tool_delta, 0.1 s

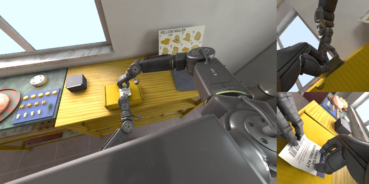R -101 545 378, 0 100 -1, -100 0 -5, 30, tips 12 18 104, 18 61 105, 4 60 105, -11 61 102, -23 63 92. L -86 536 302, -19 47 86, 7 88 -47, 0, tips 13 -33 104, 20 -43 105, 5 -41 105, -9 -36 47, -19 -35 42. Base. Head -17 58. Camera 632, 0 85 53, 100 0 0

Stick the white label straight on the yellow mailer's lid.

R501500506500500500499t500500500i500500500m500500500r500500500l500500500 L500500500t501491497i498505498m499507496r500500500l500500500 B500500500 E499499
